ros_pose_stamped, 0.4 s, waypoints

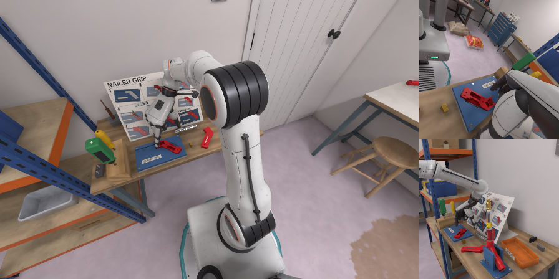R 514 194 75, 4 1 -100, -61 79 -1, 91, tips 21 -10 176, 22 144 178, 8 62 104, -14 57 92, -30 56 83. Base. Camera 14 135 615, 59 -18 -78, -29 -96 0
pose: {position: {x: 0.5140, y: 0.1937, z: 0.0753}, orientation: {x: -0.325, y: 0.945, z: 0.000, w: 0.019}}
gripper: {position: 0.0913}
thumb: {thumb_x: 0.0214, thumb_y: -0.0097, thumb_z: 0.1765}
index: {index_x: 0.0218, index_y: 0.1442, index_z: 0.1777}
middle: {middle_x: 0.0085, middle_y: 0.0615, middle_z: 0.1043}
ring: {ring_x: -0.0138, ring_y: 0.0571, ring_z: 0.0923}
little: {little_x: -0.0303, little_y: 0.0557, little_z: 0.0835}
base: {forward: 0.0000, left: 0.0000, turn_left: 0.000}

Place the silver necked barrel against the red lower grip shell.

pose: {position: {x: 0.5684, y: 0.1212, z: 0.0729}, orientation: {x: -0.102, y: 0.991, z: 0.002, w: 0.089}}
gripper: {position: 0.0959}
thumb: {thumb_x: 0.0215, thumb_y: -0.0136, thumb_z: 0.1754}
index: {index_x: 0.0215, index_y: 0.1470, index_z: 0.1767}
middle: {middle_x: 0.0083, middle_y: 0.0616, middle_z: 0.1055}
ring: {ring_x: -0.0138, ring_y: 0.0572, ring_z: 0.0936}
little: {little_x: -0.0302, little_y: 0.0557, little_z: 0.0847}
base: {forward: -0.0001, left: 0.0001, turn_left: 0.000}
